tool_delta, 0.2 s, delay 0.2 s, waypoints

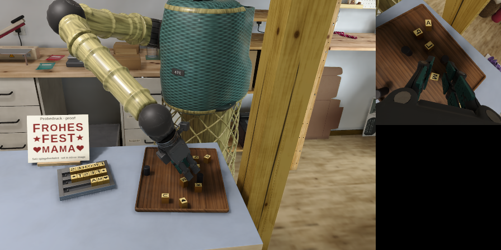R 24 551 751, 40 87 30, 60 1 -80, 30. Base. Camera 1460, 2 47 88, 100 -4 0

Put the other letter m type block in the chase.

R490500517500500499500 B500500501
